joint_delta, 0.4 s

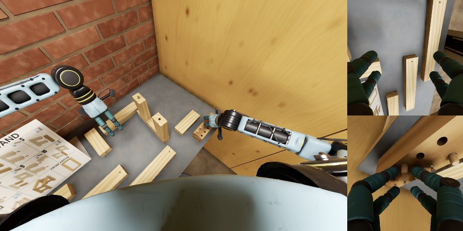R joints 8 64 -45 124 21 -64 -26, 415 -265 843, 47 -4 -88, 8 100 0, 18, tips 18 -17 131, 19 17 131, -19 17 131, -19 -17 131. L joints 89 64 -98 111 107 -84 83, 379 221 993, -29 -21 -93, -74 -57 36, 84, tips 19 50 131, 19 -50 131, -19 -49 131, -19 50 131. Torso joints 765. Base. Camera 119 -9 1449, 51 -7 -86, -13 -99 0

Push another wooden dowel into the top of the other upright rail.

R500499499498500501500487t500508500i500494500m500492500r500508500 L500499500499500499500501t500500500i500500500m500500500r500500500 B500500500
